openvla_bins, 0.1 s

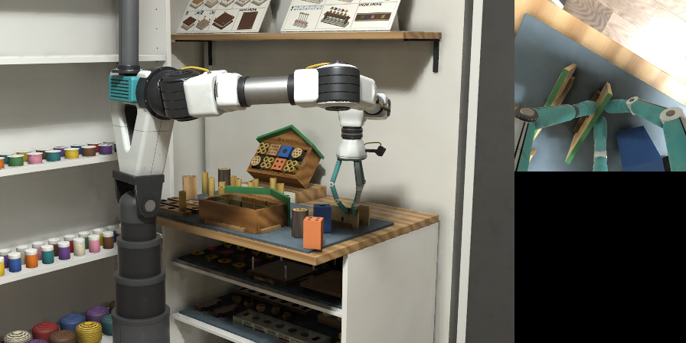R 264 107 2049, 0 98 18, -68 13 -72, 10, tips 0 -11 200, 11 6 200, -10 6 200. Base. Camera 1370, 0 -98 -18

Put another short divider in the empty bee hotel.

128 128 128 128 128 128 0 128 125 127 127 128 127 125 130 127 128 128 128
